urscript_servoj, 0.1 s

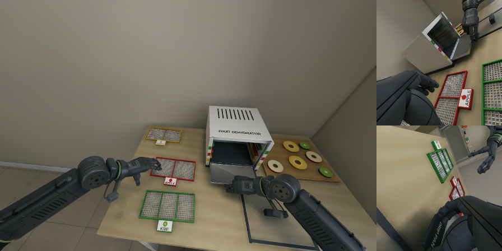R joints -16 44 -4 126 64 -61 -67, 374 -214 36, 38 -3 -92, 12 99 2, 50, tips 12 8 105, 21 71 105, 5 71 106, -9 36 47, -18 35 42. L joints 16 60 -35 130 63 -47 -6, 407 142 114, 12 -17 -98, -55 81 -21, 81, tips 13 10 103, 18 -89 104, 3 -90 105, -11 -90 102, -24 -88 86. Torso joints 822. Base. Camera 136 -3 619, 74 -3 -67, -4 -100 0
servoj([-0.2753, 0.7718, -0.0718, 2.2025, 1.1122, -1.0643, -1.1738]) # right
rq_move(97) # right
set_thumb([0.012, 0.008, 0.105]) # right
set_index([0.021, 0.071, 0.105]) # right
set_middle([0.005, 0.071, 0.106]) # right
set_ring([-0.009, 0.036, 0.047]) # right
set_little([-0.018, 0.035, 0.042]) # right
servoj([0.2839, 1.0552, -0.6089, 2.2631, 1.1001, -0.8268, -0.1116]) # left
rq_move(0) # left
set_thumb([0.013, 0.010, 0.103]) # left
set_index([0.018, -0.089, 0.104]) # left
set_middle([0.003, -0.090, 0.105]) # left
set_ring([-0.011, -0.090, 0.102]) # left
set_little([-0.024, -0.088, 0.086]) # left
set_torso([0.822])
set_base([0.000, 0.000, 0.0000])

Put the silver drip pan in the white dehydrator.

servoj([-0.2469, 0.7687, -0.0843, 2.1847, 1.1138, -1.0690, -1.1760]) # right
rq_move(144) # right
set_thumb([0.015, 0.042, 0.097]) # right
set_index([0.019, 0.053, 0.103]) # right
set_middle([0.005, 0.052, 0.101]) # right
set_little([-0.018, 0.035, 0.043]) # right
set_base([0.000, 0.000, -0.0001])
